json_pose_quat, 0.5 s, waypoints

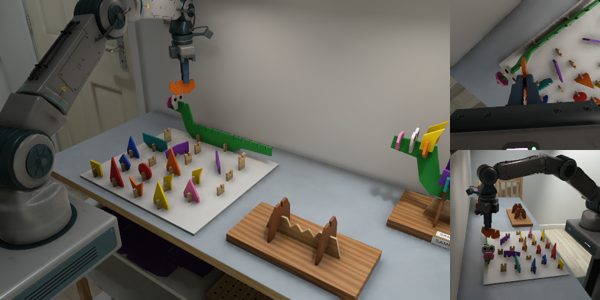R 727 120 231, 0 0 -100, -58 -81 0, 5. Base. Camera -261 -702 653, 73 49 -48, 55 -83 -2
{"arm": {"position": [0.727, 0.120, 0.231], "rotation": [0.001, -0.953, 0.304, -0.001], "gripper": 0.005}, "base": [0.000, 0.000, 0.000]}

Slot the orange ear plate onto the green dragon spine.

{"arm": {"position": [0.737, 0.129, 0.212], "rotation": [0.003, -0.993, 0.114, -0.005], "gripper": 0.000}}
